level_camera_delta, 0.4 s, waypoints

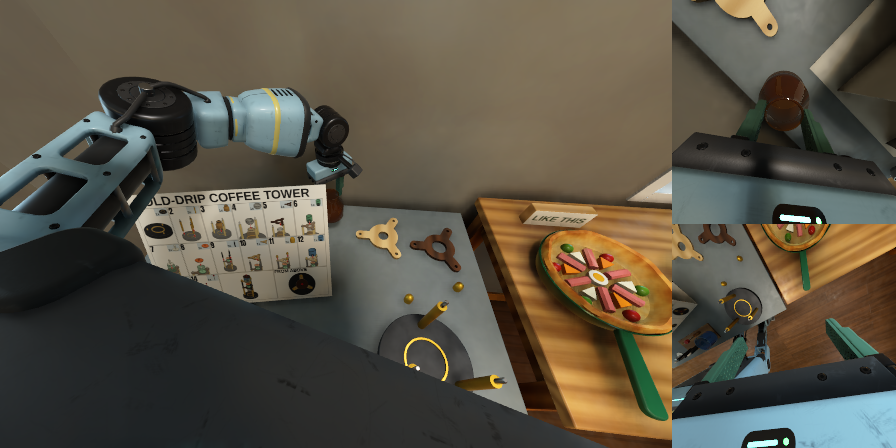R 431 88 28, 0 100 0, 94 0 -34, 110. L -16 465 479, 0 100 0, -84 0 -55, 49. Base. Head 20 52. Camera 1356, 0 78 62, 100 0 0

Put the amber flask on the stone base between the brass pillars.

R500500500 L543418447500503500495 B500500500
